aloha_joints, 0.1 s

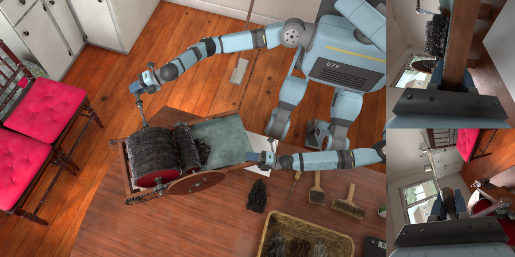R joints 25 66 6 87 16 -70 -46, 582 -852 362, 54 -75 -37, -22 30 -93, 20. L joints 71 -5 -101 63 56 17 109, 614 -301 122, 21 -98 0, 0 0 -100, 31. Torso joints 128. Camera 1180 -351 1420, -43 -17 -89, -34 94 -1
[1.235, -0.091, -1.756, 1.104, 0.981, 0.298, 1.907, 0.33, 0.443, 1.157, 0.103, 1.526, 0.271, -1.217, -0.796, 0.21, 0.128]

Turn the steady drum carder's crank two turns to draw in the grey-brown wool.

[1.235, -0.090, -1.755, 1.106, 0.981, 0.296, 1.907, 0.00, 0.580, 1.122, -0.003, 1.349, 0.197, -1.053, -0.821, 0.00, 0.128]
